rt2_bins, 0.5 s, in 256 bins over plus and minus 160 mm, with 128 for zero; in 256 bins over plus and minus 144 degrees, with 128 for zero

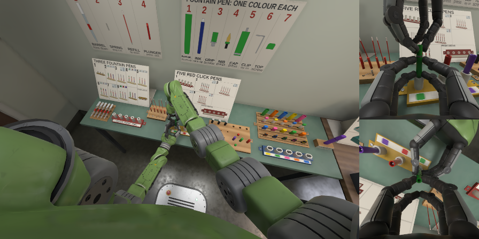R 541 144 101, 0 0 -100, -46 89 0, 5, tips 18 -10 146, 18 11 146, -18 6 144, -18 -5 144. L 517 137 54, 99 -15 -2, -15 -99 0, 9, tips 18 12 146, 18 -12 145, -18 -12 146, -18 12 146. Base. Camera 99 16 835, 51 11 -86, 22 -98 0

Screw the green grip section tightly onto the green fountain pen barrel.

0 126 114 128 128 128 74 255 128 128 128 128 128 128 128 128 128 128 128 128 128 128 128 128 128 128 255 128 128 128 128 128 128 128 128 128 128 128 128 128 128 128
